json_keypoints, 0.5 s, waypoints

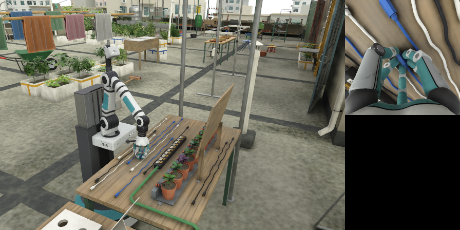R 437 -163 16, 0 -16 -99, 1 99 -16, 27, tips 0 -25 147, 13 -4 148, 11 15 146, -12 16 146, -16 -5 147. Base. Camera 1239 -1427 983, -38 83 -40, 91 42 3
{"arm": {"points": [436.8, -143.9, 134.8, 436.5, -186.5, 20.2, 436.9, -140.4, 12.6], "thumb": [0.0, -25.1, 146.6], "index": [13.0, -3.8, 148.0], "middle": [11.0, 15.2, 145.9], "ring": [-12.0, 16.3, 145.7], "little": [-15.5, -4.6, 147.0]}, "base": [0.0, 0.0, 0.000]}

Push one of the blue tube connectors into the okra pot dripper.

{"arm": {"points": [437.6, -121.9, 131.7, 436.4, -181.7, 25.6, 436.7, -142.1, 11.6], "thumb": [0.0, -22.2, 145.7], "index": [9.9, -3.3, 145.3], "middle": [10.2, 13.1, 145.9], "ring": [-10.9, 15.2, 145.7], "little": [-10.0, -3.5, 144.5]}}
